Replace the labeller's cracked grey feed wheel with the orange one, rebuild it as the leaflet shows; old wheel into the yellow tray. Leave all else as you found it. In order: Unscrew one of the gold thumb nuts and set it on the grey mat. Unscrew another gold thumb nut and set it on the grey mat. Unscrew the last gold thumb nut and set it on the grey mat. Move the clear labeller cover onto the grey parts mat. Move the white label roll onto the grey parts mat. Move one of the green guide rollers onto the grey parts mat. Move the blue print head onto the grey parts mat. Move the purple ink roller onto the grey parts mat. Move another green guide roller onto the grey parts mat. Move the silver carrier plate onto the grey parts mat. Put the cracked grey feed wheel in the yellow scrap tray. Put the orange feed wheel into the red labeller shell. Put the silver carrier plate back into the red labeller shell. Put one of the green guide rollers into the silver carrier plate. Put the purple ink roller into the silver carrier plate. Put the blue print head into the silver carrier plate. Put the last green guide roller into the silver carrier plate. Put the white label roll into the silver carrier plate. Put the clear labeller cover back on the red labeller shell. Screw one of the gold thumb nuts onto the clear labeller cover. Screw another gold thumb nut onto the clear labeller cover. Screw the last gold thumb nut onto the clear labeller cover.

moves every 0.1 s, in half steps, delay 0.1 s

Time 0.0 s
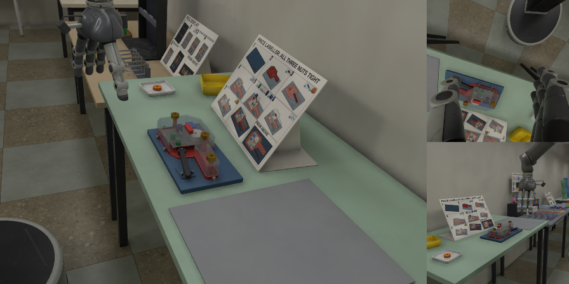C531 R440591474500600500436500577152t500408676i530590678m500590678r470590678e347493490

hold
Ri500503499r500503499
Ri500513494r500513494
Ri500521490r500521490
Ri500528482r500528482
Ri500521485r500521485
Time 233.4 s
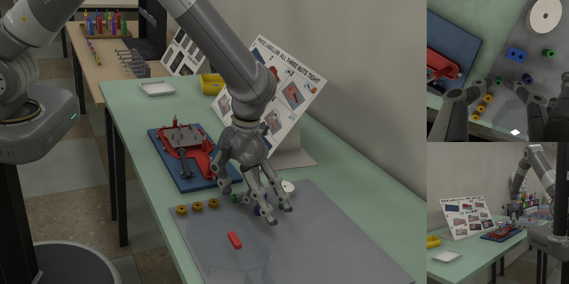C531 R525640430500600500576500435022t500476676i530625657m500522678r470623658e449512455

hold
R500500500
Rt500504500m500495500
Rt500505500m500494500
hold
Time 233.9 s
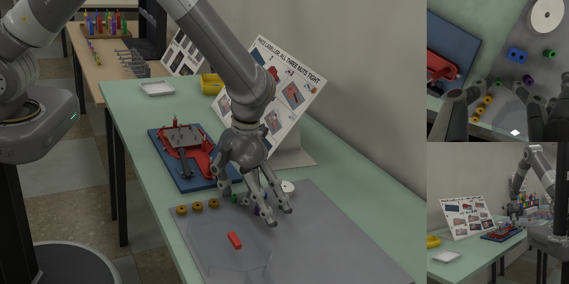C531 R525640430500600500576500435017t500478676i530625657m500519679r470623658e449512455

Rt500505500m500495499
Rt500502500m500498499
Rt500503499i500499502m500493498r500500499
Rt500506497i500496504m500488495r500497503
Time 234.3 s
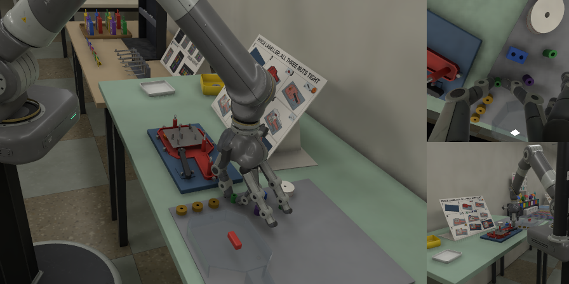C531 R525640430500600500576500435012t500481676i530625657m500516678r470623659e449512455

Rt500509496i500493506m500484493r500493506
R500496500i500493506m500486494r500492506
R500478500t500509497i500492506m500486495r500491507
R500458500i500492506r500493505
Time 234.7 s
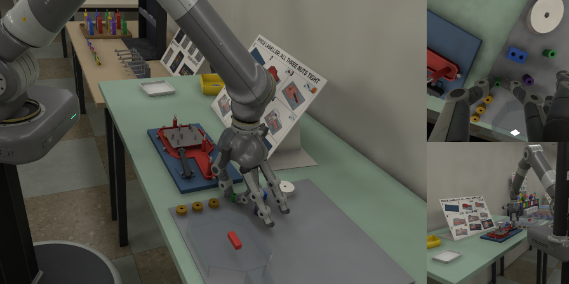C531 R525638430500600500576500434009t500482675i530617663m500514678r470614666e449511455

R500438500i500492506r500493505
R498426501i500492505r500496503
R490430511501492502500i500492505m500485494r500496502
R481446522501480502500i500492505r500499500
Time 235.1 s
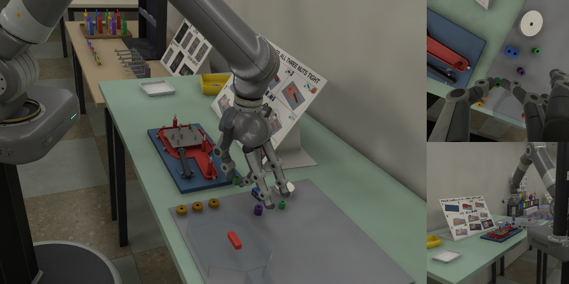C531 R524623431500600500577500436009t500482675i530607670m500514678r470608670e441506456

R470470539500452500500i500492505
R458488556498424501500i500492504
R444496572498406501500
R434498586501398502500
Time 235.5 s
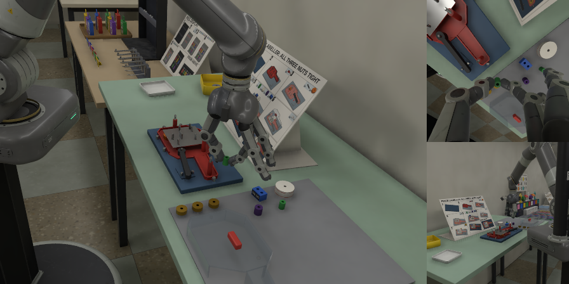C531 R515619443501600500599499485009t500482675i530598675m500514678r470602674e431499457

R430500591501394502500i500496501
R430500591501394502500
R430500591499394503500
R430500591501394502500
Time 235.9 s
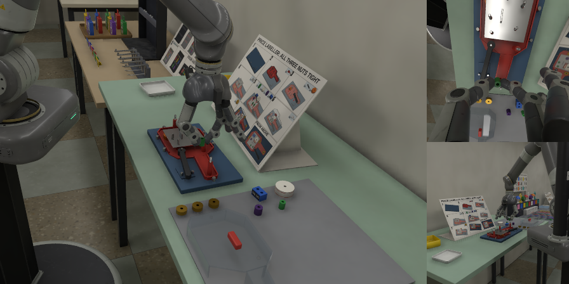C531 R500619464500600500578500563009t500482675i530594676m500514678r470602674e418494460

R434500589501394502500
R438502581501400502500
R448510567501420502500
R462520551500444500500
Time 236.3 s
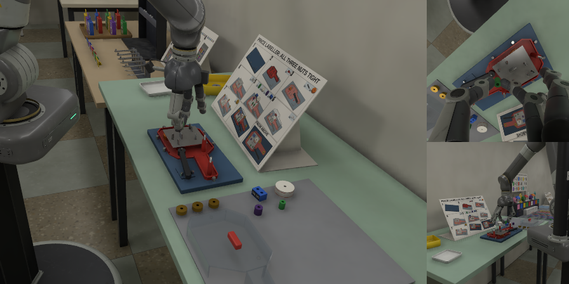C531 R486620482500600500515500599009t500482675i530594676m500514678r470602674e409491462

R478532529501472502500
R492536513501492502500
R498524504
R498508501
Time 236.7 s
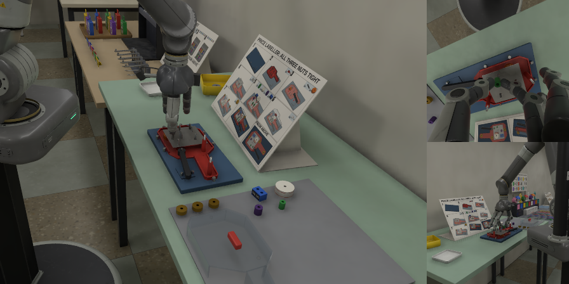C531 R483626486500600500501500600009t500482675i530594676m500514678r470602674e412492463

hold
hold
hold
hold
R500504500
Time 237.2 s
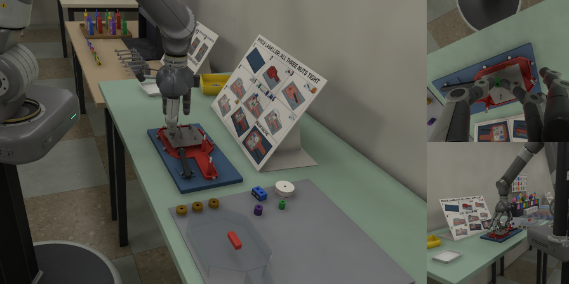C531 R483626486500600500502500600009t500482675i530594676m500514678r470602674e412492463

R501510502
R498516501
R498518501
R500518500
